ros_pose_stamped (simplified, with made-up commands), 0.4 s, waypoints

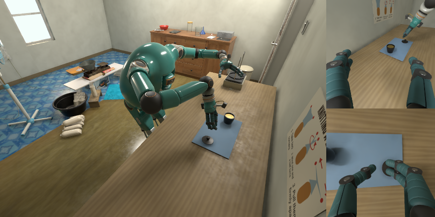R 554 -204 94, 40 -11 -91, 0 -99 12, 21, tips 0 -19 145, 12 19 146, -12 19 146. L 510 234 197, 54 -79 -29, -83 -55 -7, 126, tips 0 75 145, 12 -74 147, -12 -74 147. Camera 644 -859 670, -42 67 -61, 85 53 0
right_pose: {position: {x: 0.5539, y: -0.2042, z: 0.0938}, orientation: {x: 0.977, y: 0.011, z: 0.204, w: 0.058}}
right_gripper: {position: 0.0214}
right_thumb: {thumb_x: 0.0000, thumb_y: -0.0191, thumb_z: 0.1448}
right_index: {index_x: 0.0115, index_y: 0.0194, index_z: 0.1459}
right_middle: {middle_x: -0.0115, middle_y: 0.0194, middle_z: 0.1460}
left_pose: {position: {x: 0.5095, y: 0.2336, z: 0.1970}, orientation: {x: 0.696, y: -0.400, z: 0.538, w: 0.256}}
left_gripper: {position: 0.1261}
left_thumb: {thumb_x: 0.0000, thumb_y: 0.0752, thumb_z: 0.1454}
left_index: {index_x: 0.0115, index_y: -0.0741, index_z: 0.1465}
left_middle: {middle_x: -0.0115, middle_y: -0.0741, middle_z: 0.1465}

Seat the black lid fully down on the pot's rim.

right_pose: {position: {x: 0.5430, y: -0.2434, z: 0.0687}, orientation: {x: 0.969, y: 0.016, z: 0.237, w: 0.071}}
right_gripper: {position: 0.0238}
right_thumb: {thumb_x: 0.0000, thumb_y: -0.0211, thumb_z: 0.1458}
right_index: {index_x: 0.0115, index_y: 0.0194, index_z: 0.1470}
right_middle: {middle_x: -0.0115, middle_y: 0.0194, middle_z: 0.1470}
left_pose: {position: {x: 0.5096, y: 0.2337, z: 0.1970}, orientation: {x: 0.696, y: -0.400, z: 0.538, w: 0.256}}
